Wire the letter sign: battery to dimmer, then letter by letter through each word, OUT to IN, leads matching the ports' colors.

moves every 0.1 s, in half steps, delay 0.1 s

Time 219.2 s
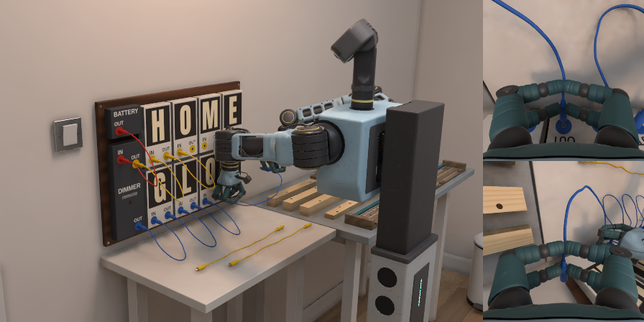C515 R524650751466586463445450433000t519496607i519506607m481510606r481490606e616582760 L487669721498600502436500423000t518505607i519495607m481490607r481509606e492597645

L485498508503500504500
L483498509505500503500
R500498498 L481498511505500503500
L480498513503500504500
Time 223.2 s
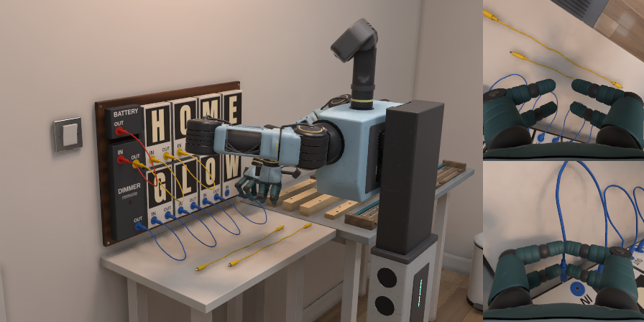C515 R503670732467587463445450433000t519496607i519506607m481510606r481490606e591589755 L521650671496600502479501402018t518517609i519483609m481483609r481517609e475582612

hold
hold
hold
L502500500
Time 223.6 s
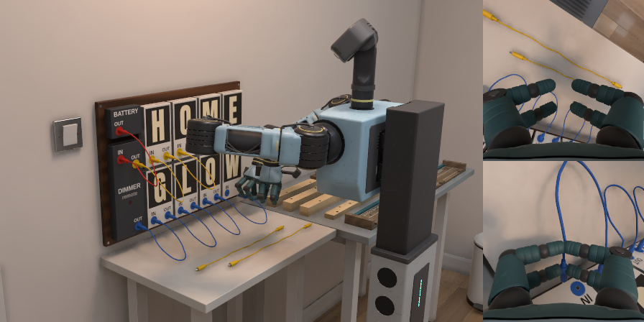C515 R503670732467587463445450433000t519496607i519506607m481510606r481490606e591589755 L521650671496600502479501402018t518517609i519483609m481483609r481517609e475582612

hold
hold
hold
R491496491
R481492483
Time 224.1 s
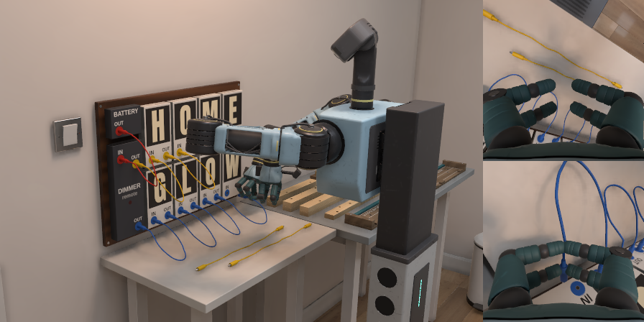C515 R503670733467587463445450433000t519496607i519506607m481510606r481490606e591589755 L521650671496600502479501402018t518517609i519483609m481483609r481517609e475582612

R473490480500502500500
R469490483 L500500498
R472492492
R478494499
